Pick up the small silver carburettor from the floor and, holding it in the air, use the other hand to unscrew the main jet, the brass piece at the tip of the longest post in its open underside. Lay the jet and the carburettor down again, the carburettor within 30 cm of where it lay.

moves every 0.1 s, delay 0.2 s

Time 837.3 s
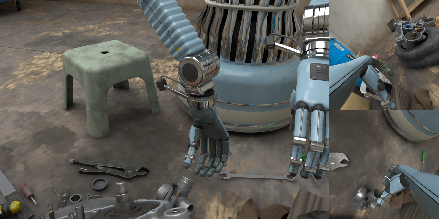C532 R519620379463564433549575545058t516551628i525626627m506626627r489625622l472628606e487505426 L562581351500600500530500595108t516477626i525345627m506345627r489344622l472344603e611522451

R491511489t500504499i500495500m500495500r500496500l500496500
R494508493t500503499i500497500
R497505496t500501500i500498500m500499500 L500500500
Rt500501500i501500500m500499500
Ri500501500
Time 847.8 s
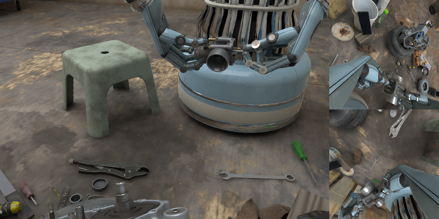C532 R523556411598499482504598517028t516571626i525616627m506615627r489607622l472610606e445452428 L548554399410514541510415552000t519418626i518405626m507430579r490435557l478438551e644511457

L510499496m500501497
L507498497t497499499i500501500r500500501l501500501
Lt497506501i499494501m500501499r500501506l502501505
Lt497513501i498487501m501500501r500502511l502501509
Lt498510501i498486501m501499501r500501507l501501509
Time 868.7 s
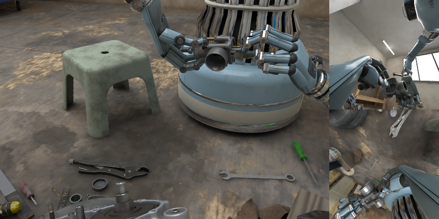C532 R523556411598498482505598517027t517571626i526615627m506614626r489607622l472610606e445452429 L548553399410516540536579549011t516425627i526397627m507398627r491437572l480439563e622510400

Lt500494498i500505500m500505500
Lt500502500i500505500m500505500
Lm500503500
Lt500508502i500500499m500500499r500500499
Lt500503501i499500499m500500499r500500497l500500497
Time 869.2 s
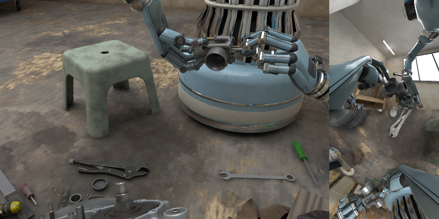C532 R523556411598498482505598517027t517571626i526615627m506614626r489607622l472610606e445452429 L548553399410516540536579549000t516420626i526405627m507405627r491437572l480439563e622510400

L500500500503500499500m500501499r500501496l501500496
L500500500517497492500t500498498i500502500m500502500r500500496
L500500500533494485500i500502500r500500496l501500496
L501499500543492481500r500500496e542471486
L501499500547492479500t500499500i500502500m499503500r499500496l501500497
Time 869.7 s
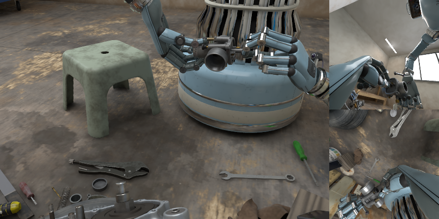C532 R523556411598499482505598517027t517571626i526615627m506614626r489607622l472610606e445452429 L548553399410516540538572558002t516425627i525406627m507406626r491438568l480439559e626508399

L501499500548492478500t500499500r499500496l500500497e535463484
L501499500548492478500r499500496l500500497
L501499501547492479500r500500496l500500497e520461481
L500498501546492480500i499501500m500501500r500499497l500499497
L500499501545493480500e498459471
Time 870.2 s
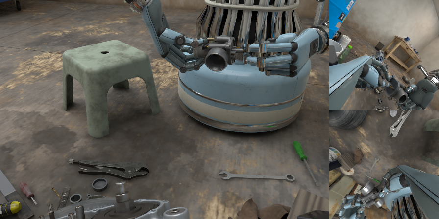C532 R523556411598498482505598517027t517571626i526615627m506614626r489607622l472610606e445452429 L548553399410516539537485592000t516423625i526409627m506409627r491438562l479439554e646490391

L500499501544494480500t500499500r499498499
L500499501540494482500m500502499r499498499
L499498501531495486500r499498499e464459462
L499499500521497490500r500498499e456462464
hold
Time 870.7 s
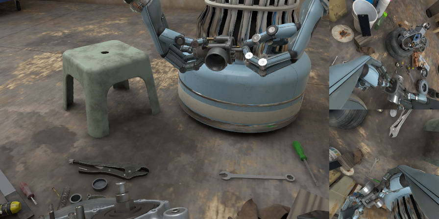C532 R523556411598498482505598517027t517571626i526615627m506614626r489607622l472610606e445452429 L548553400410515540507413549000t516423625i525410627m506406628r490437559l478438551e644468376

hold
hold
R500499500 L500500500500500500500
L500499501502500499500
L499500500510498495500
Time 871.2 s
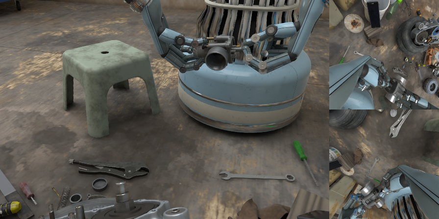C532 R523556411598498482505598517027t517571626i526615627m506614626r489607622l472610606e445452429 L548552400410515540498405532000t516423625i525410627m506407627r491435558l478438551e633459367

L499501498521496490500l500499500
L499501497534494484500
L500501497543493480500
L500500498547492477500
L500500499549492477500
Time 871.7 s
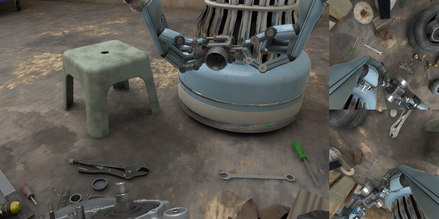C532 R523556411598498482505598517027t517571626i526615627m506614626r489607622l472610606e445452429 L548553400409514539485401500000t516423625i525410627m506408627r491435558l478437551e618447360

L500500499549492478500i500499500
L501500499545493480500
L501500499528496487500t500501500i501496500m501497500r499501502l501500502
L501500500510498496500t500504501i502490501m501490501r500501504l502502506
Lt500505501i500488501m500488501r500501511l502502509
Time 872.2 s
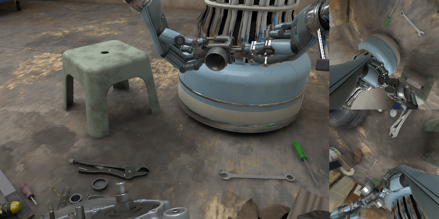C532 R523556411598498482505598517027t517571626i526615627m506614626r489607622l472610606e445452429 L548553399410516540458451424000t516423625i525409627m506409627r491435558l478437551e611461361

Li500488500m500488500r500501510l501501505
Lt500503500i500492500l500500502
Lt500501500i500497500m500497500r500500503l501500502
Lr500500502l501500502
Lm500501500l501500502
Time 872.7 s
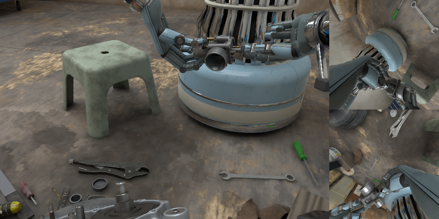C532 R523556411598498482505598517027t517571626i526615627m506614626r489607622l472610606e445452429 L548553399410516540457459419017t516428626i526394627m507394627r490437569l479439559e611465363

Ll501500502
hold
L500500500497501501500e506499501
L500501501480504508500e525488500
L500501501462507516500
L499498499456508520500
L499498500458507519500
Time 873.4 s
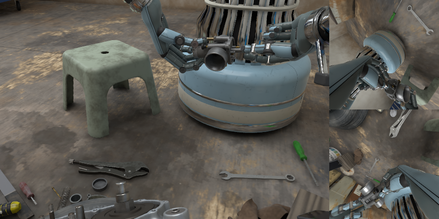C532 R523556411598498482505598517027t517571626i526615627m506614626r489607622l472610606e445452429 L548553399410516540457454422018t516428626i526394627m507394627r491437572l479439562e616464363

L498498501465506516500
L498496502474504513500
L499497501479503510500e460478493
L500499499480503508500e481495498
R501499500 L502502498479504508500e497508500
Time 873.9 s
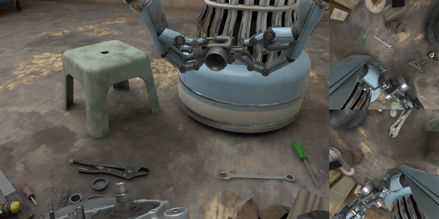C532 R523556411598498482505598517027t517571626i526615627m506614626r489607622l472610606e445452429 L548553400410515540478404486018t516428626i526394628m507394627r491437572l479439563e614445359

L500502499470505513500e510525502
L500501501459507518500e530549510
L500500501453508521500e551567523
L500500500452507522500e561573537
L502500499452506523500e557569548
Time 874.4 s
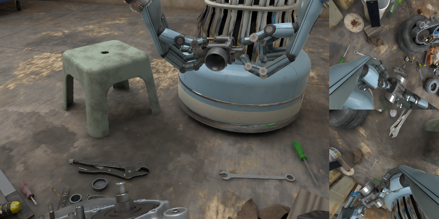C532 R523556411598498482505598517027t517571626i526615627m506614626r489607622l472610606e445452429 L547553400410515541498405530018t516428626i526394628m507394627r491437572l479439563e614454360

L503500498451507523500e538559547
L503501499451507522500
L502501501452508522500
L501500502452508523500e479542526
L500500502452508523500
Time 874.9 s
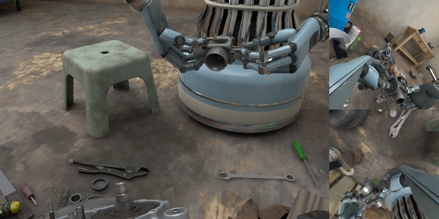C532 R523556411598499482505598517027t517571626i526615627m506614626r489607622l472610606e445452429 L548553399410517540537481591018t516428626i526394628m507394627r491437572l479439563e636487381

L499500501454508522500
L500501501456508520500t500499500i500501500m500501500e473533531
L500501501468506514500t500494500i500505500m500505500
L501502501486502506500t500494500
Lt500494500i500505500m500505500
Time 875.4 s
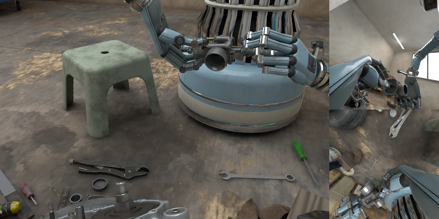C532 R523556411598499482505598517027t517571626i526615627m506614626r489607622l472610606e445452429 L548553400410515540538571559017t516428626i526394628m507394627r491437572l479439563e622507395

Lt500501500i500505500m500505500
Li500505500m500505500
Lt500494498i500505500m500505500
L500500500512498494500t500501500i500505500m500504500
L500500499529495486500t500497500i500503500
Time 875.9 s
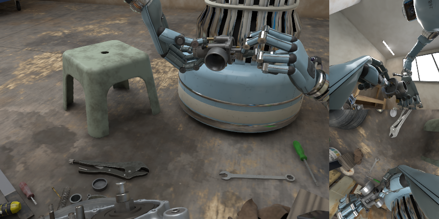C532 R523556411598498482505598517027t517571626i526615627m506614626r489607622l472610606e445452429 L548553400410515540535580549005t516423627i526402628m507402627r491437572l479439563e619510398

L500499499541493481500t500507502i500500499m500501500
L501499500546492479500t500504501i499500499m500501499r500500497l501500498e540468482
L501499500548491479500t500503500i499501499r500501496l501500496
L501499500549491478500t500495498i499507500m500507500e528462480
L501499501548492478500i500503500m500503500r500500496l501500496
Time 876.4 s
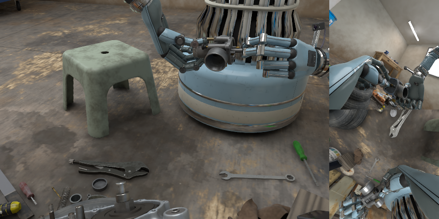C532 R523556411598498482505598517027t517571626i526615627m506614626r489607622l472610606e445452429 L548553399410516540543532585003t516425627i525406627m507406627r491437571l480439562e635499392

L501499501548493479500i500505500m499505500r500500496l501500497e512457476
L500499501547492479500r500500496l501500497
L500499501547493479500t501497499i499504499r499500496l500500497e489453467
L500498501543494481500m500501500r499500496l500500497
L499498500533495485500r499500496l500500497e473458470
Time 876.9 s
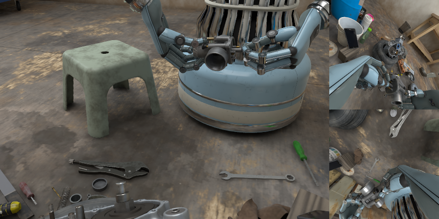C532 R523556411598498482505598517027t517571626i526615627m506614626r489607622l472610606e445452429 L548553399409516539521437575000t516423626i526410627m506412627r491438565l480439556e644478380

L499499500526496488500r500499497l500499497e457458469
Rt500513497i497482496m501489497 L499500499523496489500e445456469
L499501497525496488500r500498498
L499501496535495483500
L500501496544493479500r499498499
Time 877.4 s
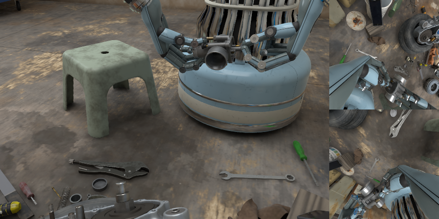C532 R523556411598498482505598517027t517571626i526615627m506614626r489607622l472610606e445452429 L548552400409514539494403523000t516421626i525411627m506412627r491438560l478438551e627454364

L500501496547493477500r499498499
L499501497547493477500m500501499
L499502497547493478500i500497500m500498499
L500502498542493481500m500497499
L501502498524496489500t500501500i501494501m500493501r500500502l501500502
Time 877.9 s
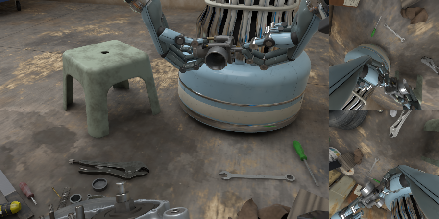C532 R523556411598498482505598517027t516571626i525615627m507614626r489607622l472610606e445452429 L548552400409515540463425445000t516421625i525412626m506412627r490435558l478438551e611450359

Lt500506501i502489501m501488501r500501505l501501507
Lt500509502i501488501m500488501r500501512l502503508
Lt500506501i500488500m500488500r500501510l501501508
Lm500494500l501500505
Li499498500r500500503
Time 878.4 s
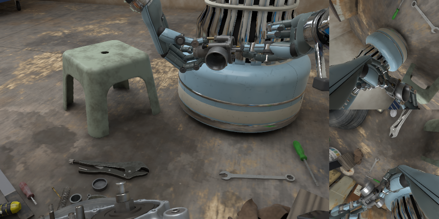C532 R523556411598499482505598517027t516571626i525615627m507614626r489607622l472610606e445452429 L548552399410516540457460419006t516424626i526402628m507401627r490436562l479439556e611465363

hold
Lm500501500
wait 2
L501501502480503508500e527487500
L501501502460506517500
L500497500455507520500
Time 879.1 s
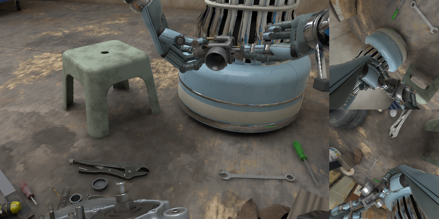C532 R523556411598498482505598517027t516571626i525615627m507614626r489607622l472610606e445452429 L548553399410516540457459420018t516428627i525394628m507394627r491437571l479440563e611465363

L500498500459507518500
L499498500466506515500
L498497501476504511500
Rt502513497m500489497 L498496501483503508500e462478493
L500498500485503507500e477491497
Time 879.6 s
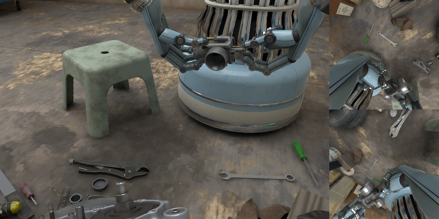C532 R523556411598498482505598517027t516571626i525615627m507614626r489607622l472610606e445452429 L548553400409516539473407476017t516428627i525394628m507394627r491437571l479440563e620448361

L501501499484502506500e491501499
L501501500484502506500e499507500
L501500500478504509500e505516501
L500500501466506515500e518538506
L499500501456508520500e540561516
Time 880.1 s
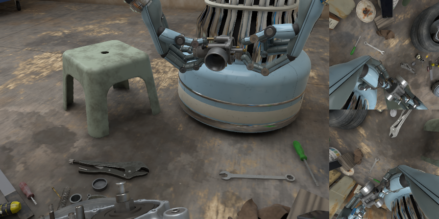C532 R523556411598498482505598517027t517571626i525615627m507614626r489607622l472610606e445452429 L548553400409515539485401504017t516428627i525394628m507394627r491437571l479440563e609444359

L500500501452508522500e557573531
L501500500451507522500e559572544
L502499499451507522500e548563549
L503500499451507522500
L503501500451508522500
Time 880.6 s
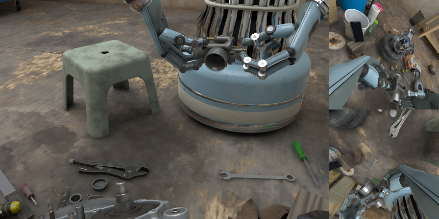C532 R523556411598499482505598517027t517571626i525615627m507614626r489607622l472610606e445452429 L547553400410516540522438575017t516428627i525394628m507394627r491437571l479440563e629474370

L501500502452509523500e483543527
L500500503452509522500
L499500503452508522500
L499500501453508522500e474535531
L500500501462507517500t500493500i500505500m500505500e478528529
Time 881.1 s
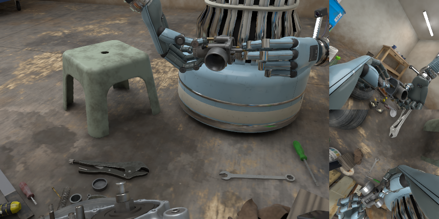C532 R523556411598499482505598517027t517571626i525615627m507614626r489607622l472610606e445452429 L548553399410516539542523588017t516428627i525394628m507394627r491437571l479440563e629498388

L501501501480504508500
L500501501t500495500i500505500m500505500
Li500505500m500505500
Lt500494498i500505500m500505500
Lt500494498i500505500m500505500
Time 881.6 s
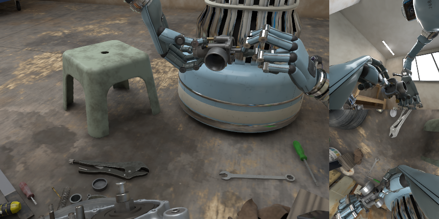C532 R523556411598498482505598517027t517571626i525615627m507614626r489607622l472610606e445452429 L548553400410516540535580548008t516423627i525398628m507398627r491437571l479440563e620510398

L500500500507498497500t500499500i500502500m500500499
L500500500525495489500t500499500i500500499m500502499r500500499l501500499
L500499500540493482500t500496499i500500499m500503499r500500496l501500497
L501498500547492480500l501500496e542468482
L501499499549491479500t500495499i500502500m500503500r500500496l501500496
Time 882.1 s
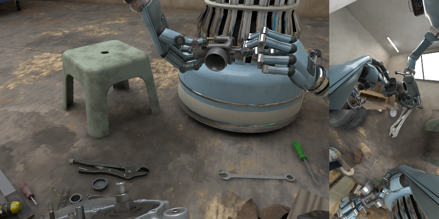C532 R523556411598498482505598517027t517571626i525615627m507614626r489607622l472610606e445452429 L548553400409516539539568563000t516420626i525404627m507402627r491437571l479440562e625507397

L501500499549492479500t500495498i500503500m500504499r500500496l501500496e530462480
L501498500548492479500t500495498i499504500r499500496
L500499500548492479500t500493498i499506499m500506499r499500496l500500497e514458476
L500499500548492479500r499500496l500500497
L500499501547493480500r500500496l500500497e492453468
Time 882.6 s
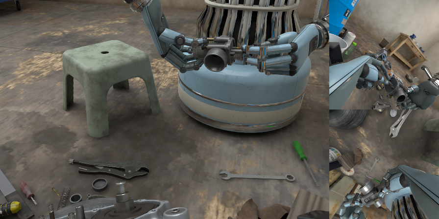C532 R523556411598498482505598517027t518571627i525615626m507614627r489607622l472610606e445452429 L548553399409516538534476591000t516416625i526405627m507405627r491437565l480439556e644488387

L500498502544494481500t501498499i499502500r500499497l500499497
L499499501535495484500l500499499e473458468
L498499501527496488500i500501500m499501500r499498500l501499500e457459466
L498500500524497490500r499498499e444456466
L498500498525497488500l501499499
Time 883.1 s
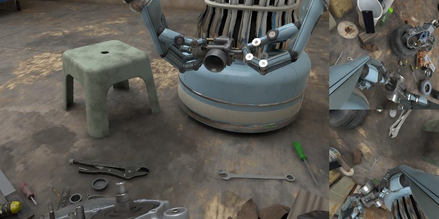C532 R523556411598499482504598517027t518571627i525615626m507614626r489607622l472610606e445452429 L548553400409515539503409542000t516414624i525408627m507409627r491437560l478438552e639465371

L499501497533495484500t500497499i499502499m500502499r500499498
L500502496542493480500
L500502496547493478500l500500499
L500501497548493478500
L500502498548493478500
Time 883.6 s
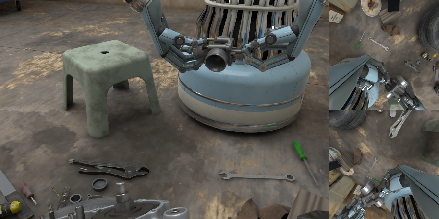C532 R523556411598499482504598517028t518571627i525615626m507614626r489607622l472610606e445452429 L548553400409514538477404482000t516413624i525409627m507409627r490436558l479437552e615445360

L500502498544493480500i500501500
Rt499514496 L501502499527496487500t500502500i500497500m500498500r500500502l501500502
L501502500509499496500t500508502i501491500m500490500r500500505l502502506
L500502500501500500500t500514502i500488500m500488500r500503510l501501507
Lt500511502i500487500m500487500r500501510
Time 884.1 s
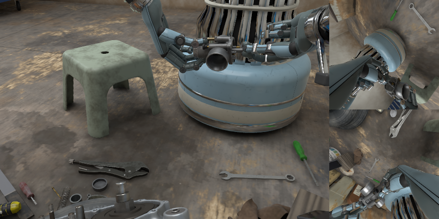C532 R523556411598499482504598517027t518571627i525615627m507614626r489607622l472610606e445452428 L548552399409516539458456421000t516413624i526408627m507409627r490436558l478437551e611464362

Lt500508501i500491500m500490501l500500502
Li500497500m500496501r500500503l501500502
Lr500500502l501500502
Lm500501500l501500502
Ll501500502
